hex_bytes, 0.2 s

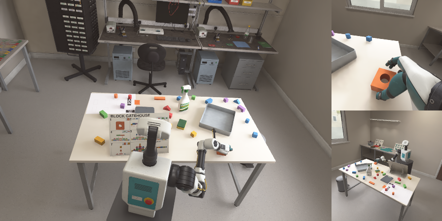R 547 1214 1076, 17 85 50, 98 -11 -14, 86, tips 15 -4 124, 24 97 125, 6 97 125, -10 40 66, -22 40 60. Base. Camera 1256, 6 63 77, 100 -10 0

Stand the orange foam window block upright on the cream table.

7BB7EF86F80080080019C800800800800800800800800800800800800800800800800800800
